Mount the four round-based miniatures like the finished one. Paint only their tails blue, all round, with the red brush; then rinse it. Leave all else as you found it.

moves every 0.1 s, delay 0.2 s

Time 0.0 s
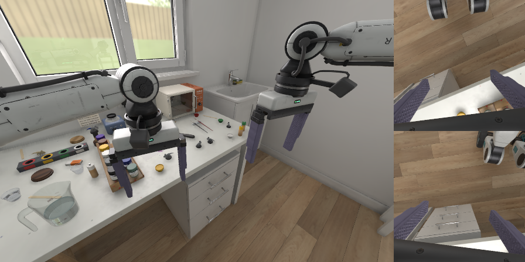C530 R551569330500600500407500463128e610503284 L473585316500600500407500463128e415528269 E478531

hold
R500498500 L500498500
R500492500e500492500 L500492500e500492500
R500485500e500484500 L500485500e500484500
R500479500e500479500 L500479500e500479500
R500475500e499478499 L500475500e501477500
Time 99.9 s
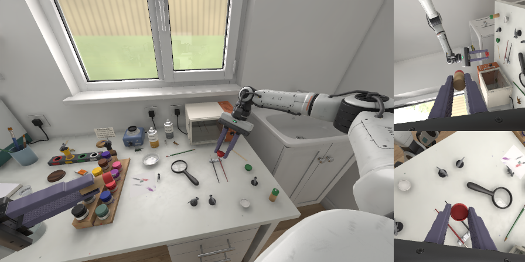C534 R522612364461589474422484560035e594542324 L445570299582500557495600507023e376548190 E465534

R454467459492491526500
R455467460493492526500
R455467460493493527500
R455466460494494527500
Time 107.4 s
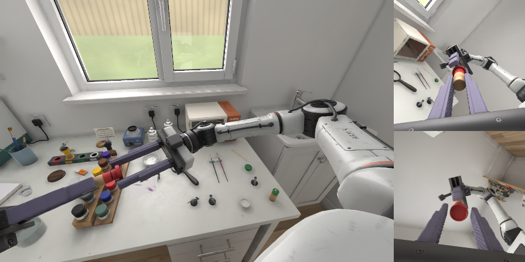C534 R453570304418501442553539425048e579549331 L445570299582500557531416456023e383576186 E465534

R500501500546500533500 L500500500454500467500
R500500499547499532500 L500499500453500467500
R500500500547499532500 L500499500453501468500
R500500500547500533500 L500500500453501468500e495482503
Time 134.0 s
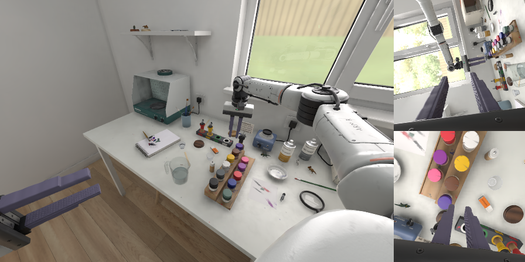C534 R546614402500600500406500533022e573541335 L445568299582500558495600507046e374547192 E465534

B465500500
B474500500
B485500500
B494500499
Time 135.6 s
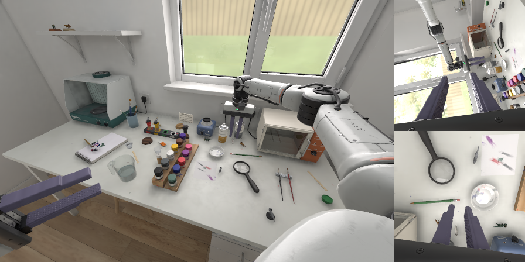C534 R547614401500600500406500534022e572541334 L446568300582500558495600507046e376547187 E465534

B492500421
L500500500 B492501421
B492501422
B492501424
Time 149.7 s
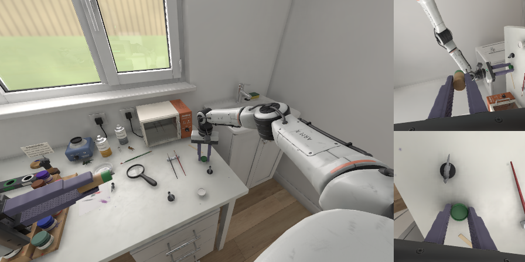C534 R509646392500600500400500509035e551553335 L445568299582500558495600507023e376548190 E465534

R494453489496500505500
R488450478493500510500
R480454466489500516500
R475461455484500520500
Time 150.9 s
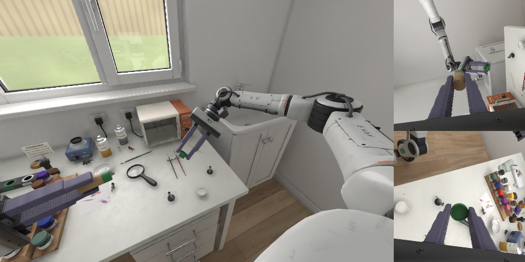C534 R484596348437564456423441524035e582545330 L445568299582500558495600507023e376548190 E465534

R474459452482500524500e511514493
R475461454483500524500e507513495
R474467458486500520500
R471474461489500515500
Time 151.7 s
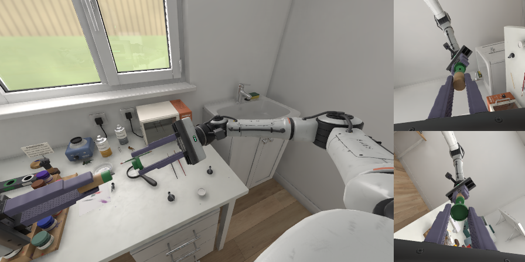C534 R461569311418501442462424552035e587555326 L445568299582500558495600507023e376548190 E465534

hold
hold
R493501496
R486501491
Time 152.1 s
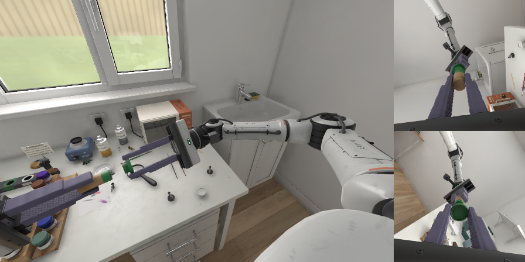C534 R458568308418500442463424553035e585557327 L445568299582500558495600507023e376548190 E465534

R487501491
R492500494498500498500 L500500500502500501500
R497500497487500491500e498495502 L501500500513500509500
R499500499474500482500 L500499500526500518500
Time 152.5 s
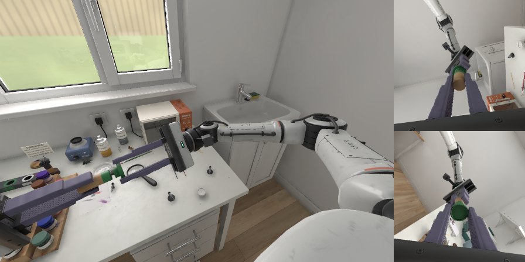C534 R454569305418500442462424553035e582558329 L445568299582500558495600507023e376548190 E465534

R499500500465500475500 L500499500536500525500
R499500500459500471500e498486503 L501499500541500529500
R499500500457500469500 L501500500543500530500
R499500500457500469500 L501499500544500530500
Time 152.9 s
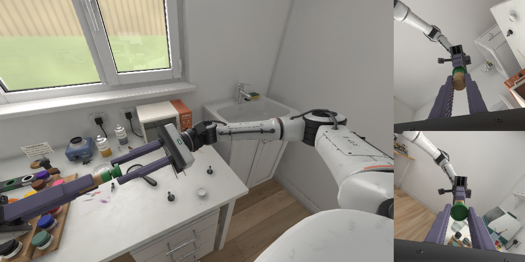C534 R453569305418500442445466577035e581555329 L445568299582500558467582547023e376551189 E465534

R499500499456501469500e498487502 L501500500544500530500
R500500499456501469500 L501500500544501531500
R499500500456500469500 L501499500544500531500
R499500500456500469500e494486503 L501500500544500530500
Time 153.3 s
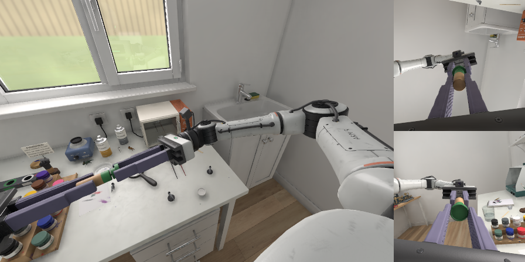C534 R453569305418501442449546573035e579549331 L445568299582500558443514581023e377557187 E465534

R499500499457500469500 L501500500544500530500
R500500499457500469500 L501500500544501530500e503511500
R500500500456500469500 L501500500544501531500
R500500500456500469500e494485501 L501500500544500531500
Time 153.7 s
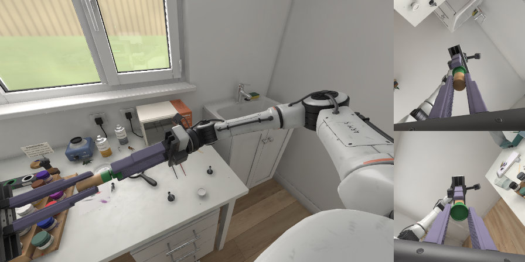C534 R453569305419500442485596522035e578543332 L445568299582500558455437564023e378563186 E465534

R499500499457500469500 L501500500544500530500
R499500499457500469500 L500499500544501530500
R499500500457500469500e496496501 L501499500544500531500
R500501500456500469500e498501501 L501500500544500530500
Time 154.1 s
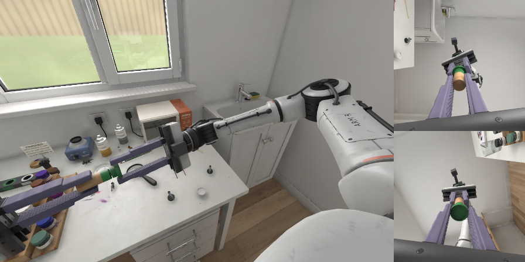C534 R453568305418500442530585457035e575536332 L445567299582500557496400506023e380568186 E465534

R500501500457500469500e500498500 L501500500543501530500
R499501500457500469500e500500500 L501500500544501531500
R499501500456499468500e500499500 L501500500544500531500
R500500500456500468500e499498500 L501500500544500530500
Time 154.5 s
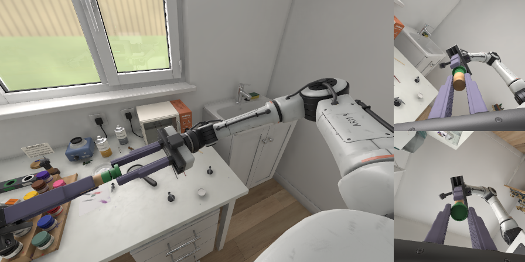C534 R453569305418499442556521420035e575536332 L445569299582501557539427445023e382575186 E465534

R499500500457500469500e500500500 L501500500544501530500
R499500500457500469500e500501500 L500499501544501531500
R499500500456500469500e500500500 L501500501544500531500
R499500500457500469500e500499500 L501500500543500530500
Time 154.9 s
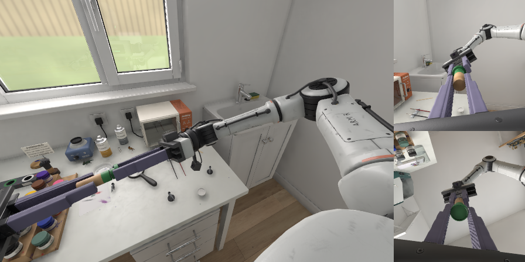C534 R453568305418499442548442434035e574536332 L445568299582500558558500418023e386583187 E465534

R499500500462500473500 L501500500538500526500
R499500500469501478500 L501500500531500522500
R499500500482501487500 L501499500518500513500
L501500500
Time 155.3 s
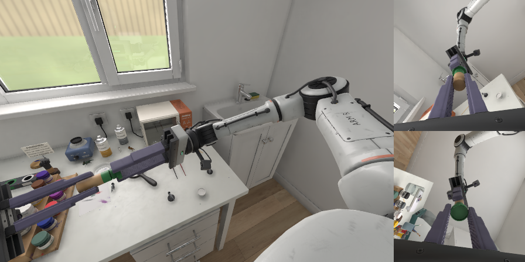C534 R453569305418499442513402483035e574535332 L445568299582500558543568440023e391590188 E465534

R500501500500500499500
hold
R499500500
R499500500500500500513
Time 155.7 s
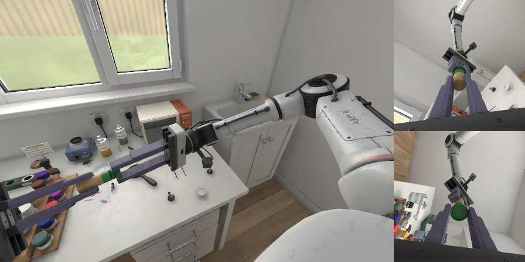C534 R453569305418500442505400494035e573534332 L445569299581500558537576448023e392591189 E465534

hold
hold
hold
hold
hold
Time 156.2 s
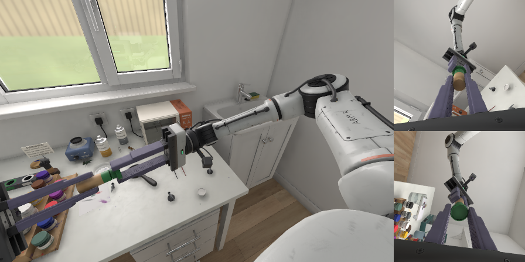C534 R453569305418499442505400494035e573534332 L445568299581500558538576447023e392591188 E465534

R500500500503500502500 L499500501498500498500
R500500500514500510500 L500500500486500490500
R500500500527500519500 L500500500473500481500
R501500500538500526500 L500499500463500474500e488483496
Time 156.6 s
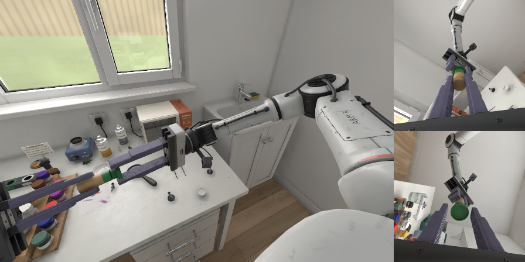C534 R452569305418500442506401492048e573534332 L445568299582500558538575446023e392591189 E465534

R501500500544500531500 L500500500456500469500
R500500500546500533500 L500500500454500468500
R500500500547500533500 L500500500453500467500
R500500500547501533500 L499500499453500467500
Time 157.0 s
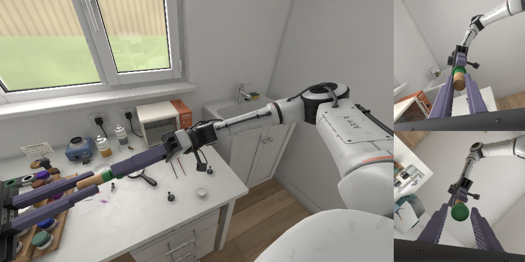C534 R453568305419500442540427444048e576540332 L446568299582500557556520420023e387585187 E465534

R500500499546500533500 L500500499453500467500
R500500500546500533500 L500500500453500467500
R500500501547500533500e503512498 L500500500453500468500
R500500500547500533500 L500499500453500468500
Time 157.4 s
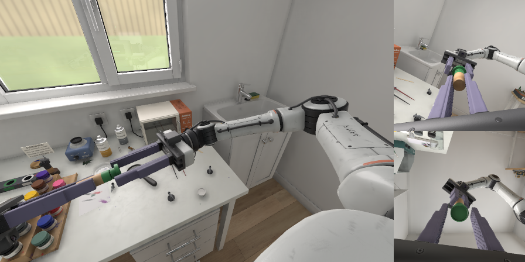C534 R453568304419500442558506419048e578547331 L446568299582500557544437436023e383578186 E465534

R500500500546500533500 L500499500454499467500
R500501500546500533500e502511498 L500500500454499467500
R500500500546500533500 L500500500453500467500
R500499500547500533500 L500499500453501467500e494481502
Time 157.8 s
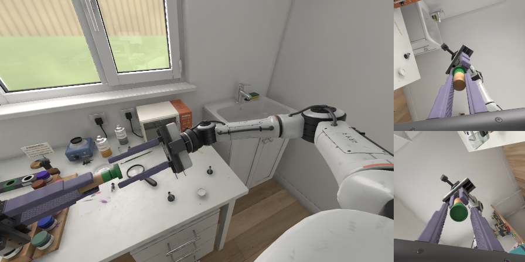C534 R453569305419500442535581452048e580553330 L446568299582500557501400499023e381571186 E465534

R500500500547500533500 L500500500453500468500
R500500500546500533500 L499500500453500468500
R500500500545500533500 L500500500455500468500
R500500500541500529500 L500500500460500471500
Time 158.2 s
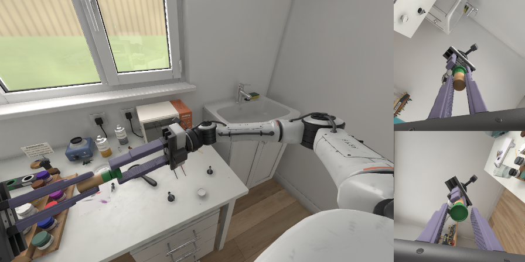C534 R453569305418501442487597520048e581558329 L445568299582500558456435562023e378563186 E465534

R500500500533500523500 L500500500467500476500
R500500499519500514500 L500500500481500487500
L500500500493500496500
R500500500
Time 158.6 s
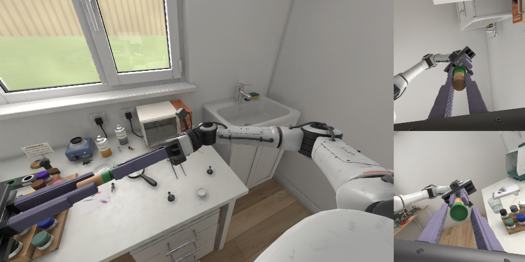C534 R453569305418501442452555569048e581564327 L445568299582499558442504582023e377559187 E465534

hold
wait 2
R500500500500500500460
R500500500500500500460
R500500500500500500460
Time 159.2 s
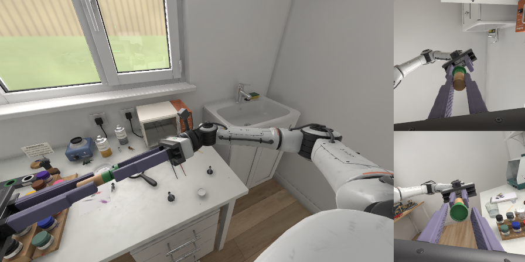C534 R453569305418500442450549571048e581565327 L445568299582500558443511581023e377558187 E465534

hold
R500500500500500500460
R500500500500500500490
R500500500493500494490e500494502 L500499500508501505500
R500500500479500485490 L500499500521501515500
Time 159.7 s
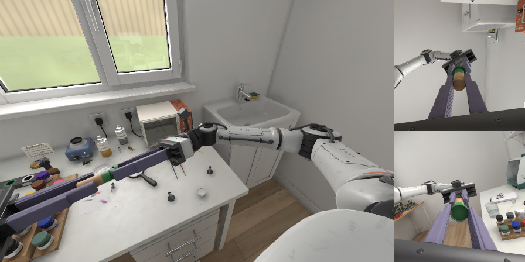C534 R453569305418500442450549571035e581565327 L445568299582500558442511581023e377558187 E465534

R500500500467500477500 L501500500533500523500
R500500500459499471500 L501500499542500529500
R500500500455499468500e497484505 L500500499546501531500
R500500500453500467500 L500500500547501532500
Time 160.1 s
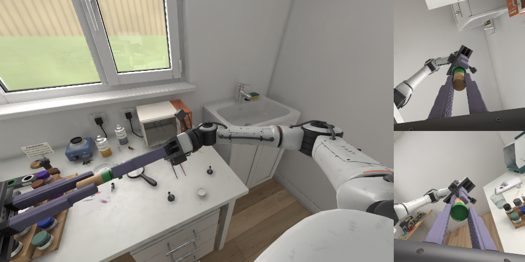C534 R453569305418500442463576553035e581562328 L445568299582501558444476579023e377560187 E465534

R500500500453500467500 L501499500547501532500e504514500
R500500500453500467500 L501499500547500532500
R500500500454500467500 L500500499547500532500
R499500500454500467500 L500500500547501532500
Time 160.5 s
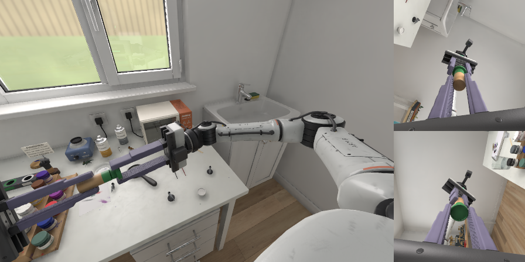C534 R453569305419500442509599487035e580556329 L445568299582501557475410537023e379567186 E465534

R499501500453500467500e497484503 L500500500547501533500
R500501500453500467500 L501500500547500533500
R500500500454499466500 L501500500547500532500e507515500
R500500500454499466500 L500499500547500532500
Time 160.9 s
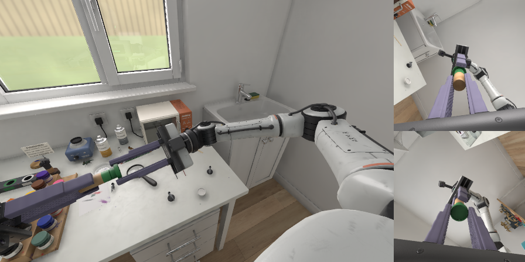C534 R452569305418499442549551429035e579550331 L445568299582501557524408467023e382574186 E465534

R499500500454500467500 L500500500547501533500
R500501500454500467500 L500500500547501533500
R500500500454500466500 L500500500547500533500
R500500500454500466500e494481501 L500499500547500533500
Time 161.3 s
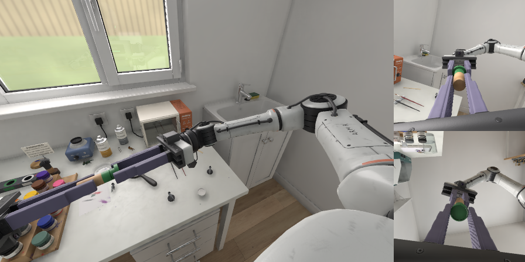C534 R452569305418499442555467423035e577544332 L445569299582500558556473422023e385581186 E465534

R499501500457500469500 L500500500543500531500
R499501501463500473500 L500500500537500527500e508511503
R500500501474500480500 L500499500527500519500
R500500500488500490500 L500500500513500509500
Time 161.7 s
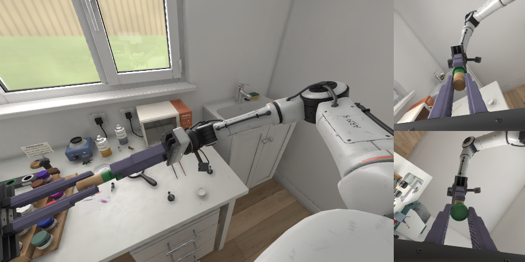C534 R452568304418499442522407470035e575537332 L445568299582500558548554431023e390589188 E465534

R500500499496500497500
hold
hold
hold
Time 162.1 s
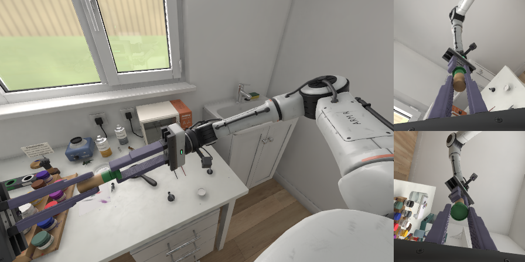C534 R452569305418500443505400492035e574535332 L445568299582500558538576447023e392591188 E465534

hold
R501499498
hold
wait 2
R500499499499499500513
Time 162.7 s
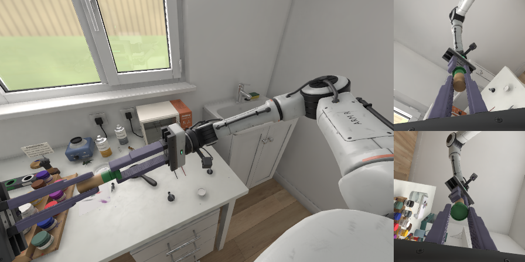C534 R452569305418500443505400492035e574535332 L445568299582500558537576447023e392591189 E465534

hold
hold
hold
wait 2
R508501505
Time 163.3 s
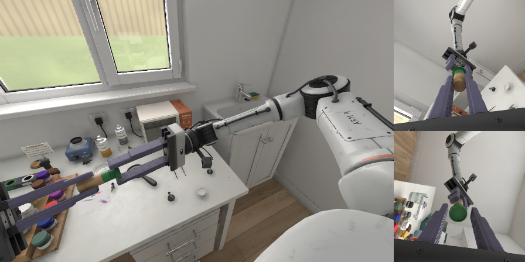C534 R452568304418500442505400493048e574535332 L445568299581500558537577447023e392591189 E465534

R521501515502500501500e520505494
R531504524512499504500
R535510528527498510500e526507490
R531515528539496514500e524508490
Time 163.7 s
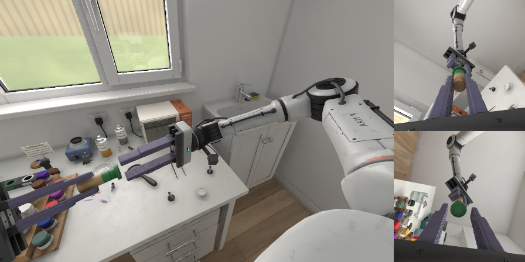C534 R459569309418501442506401489048e578536331 L445568299581500558537576447023e392591189 E465534

R524518524544495515500e515504493
R517517520545493516500e509498495 L500500500494500496500
R514516517544490516500 L500500500483500488500
R514517516544488515500 L500499500472500480500
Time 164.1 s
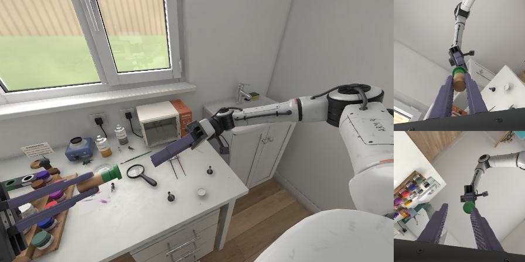C534 R471575320420518443528427438048e588538327 L445568299582500558538575446023e392591188 E465534

R514517516544486514500 L500500500462500473500e490484496
R514517517543483514500 L500500500457500469500
R513517517542481513500 L499500500455500468500
R513517517541479513500 L499500500455500468500
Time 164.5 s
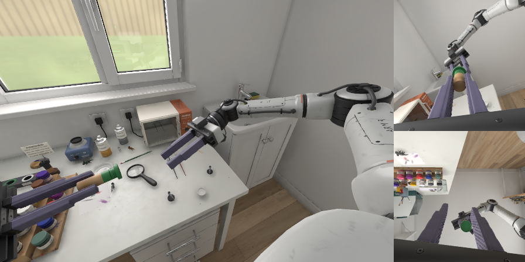C534 R477582327424538447554489416048e590538326 L445568299582500558556527421023e388587188 E465534

R514516516540476513500 L500500499455500468500
R515516517539474512500 L500500499454500468500
R514517517538473511500 L500500500454500468500
R514516517537471510500e497497501 L500500500455500469500e492482499
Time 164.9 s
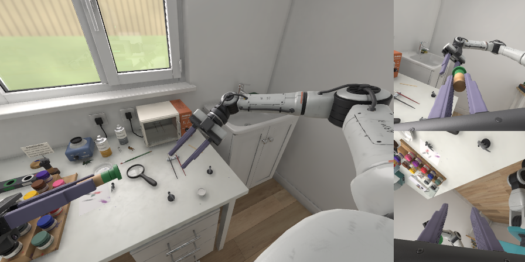C534 R483590335433556451574546451048e590538326 L445568299582500557548445432023e385580186 E465534

R515516517536469509500e496497502 L500500500455500468500
R515516517535468508500e496498502 L499500500454500468500
R515516517533466507500e496499502 L500500500454500468500
R515515518531464506500e494499503 L500500500455500469500
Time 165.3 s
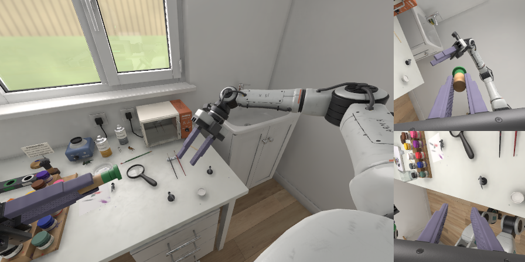C534 R490597343444572459572567519048e588538327 L445569299582500557508401489023e381572186 E465534

R515516517530462505500 L500500499455500468500
R515515517529461505500 L499500499454500468500
R515515518527460503500 L500500500455500468500
R516515518525459501500 L500500500455500468500
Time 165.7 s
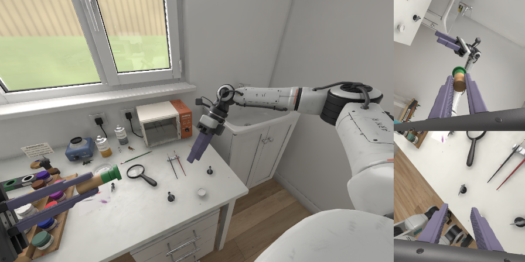C534 R497604350457585469537548580048e586538328 L445569299582500557462425554023e379566186 E465534

R516515518523458500500 L500500500454500468500
R515514518521456499500e492497503 L500500500454501469500
R515514518520455498500e492496503 L500500500455501468500
R516515518518455497500 L499500500455500468500
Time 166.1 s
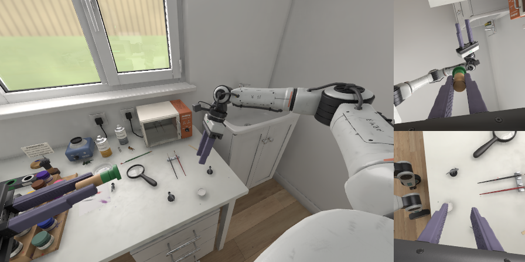C534 R504611358472594480477514596048e584539329 L445569299582500558442500582023e377560186 E465534

R516516517515455495500 L500500499455500468500e497482503
R516519518513454493500 L500500499455500469500
R516525518512454492500 L499500500456500470500
R513531515510461493500e492505503 L500500500463500474500
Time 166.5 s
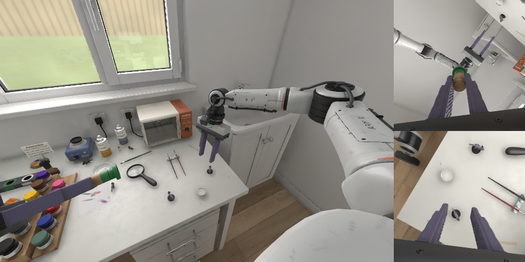C534 R511617366488599491420496560048e580538330 L445568299582499558462575554023e376553188 E465534

R509534510506474495500e492507503 L501500500474500481500
R505527505503486497500e494506502 L500500500485500489500
R502513502 L499500501494500496500
L500500500
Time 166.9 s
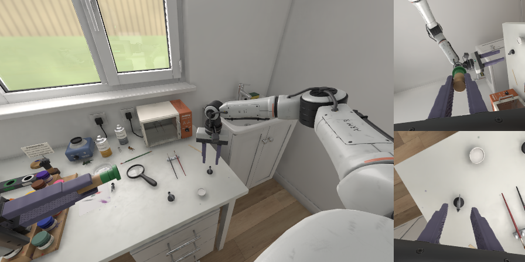C534 R516631372500600500401500514048e576541332 L445569299582500558493599510023e376548189 E465534

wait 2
R500500500
hold
R499501501
hold
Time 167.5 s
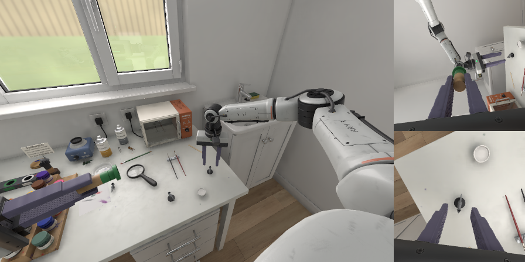C534 R516633372500600500401500512048e575542332 L445569299582500558495600507023e376547189 E465534

hold
hold
R501510499500500500490
R501520499500501501500
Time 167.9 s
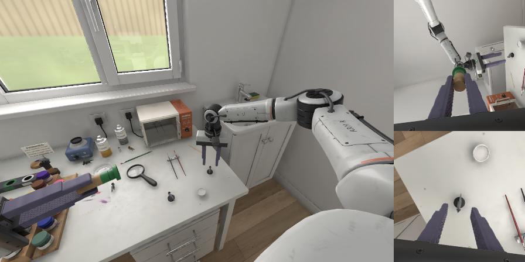C534 R516633373500600500401500512048e575542332 L445569299582500558495600507023e376547189 E465534

R500522500
R500519500500501500500
R500517500
R500514500
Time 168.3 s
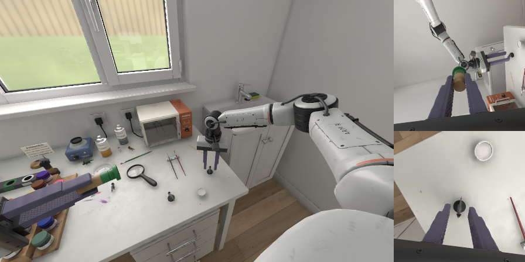C534 R516641372500600500401499513038e574545333 L445569299582500558495600507023e376547189 E465534

R500508500
hold
hold
hold
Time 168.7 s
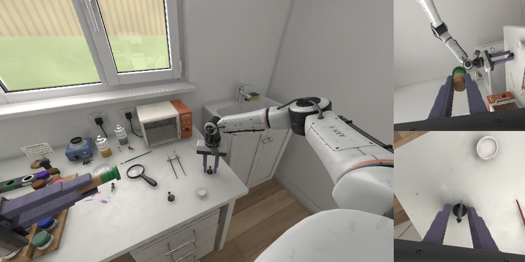C534 R516646372500600500401500513038e572548333 L445569299582500558495600507023e376547189 E465534

R500500500500500500462
hold
hold
hold
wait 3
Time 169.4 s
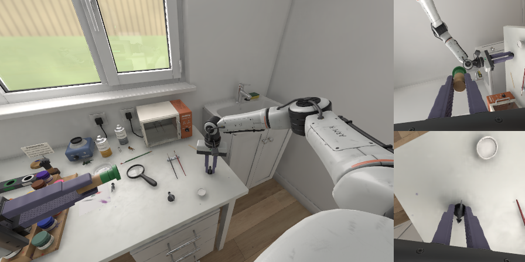C534 R516646372500600500401500513011e572548333 L445569299582500558495600507023e376547189 E465534

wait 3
R499483500
R498464498499500501500
R493452491496500506500
R486449482492500511500
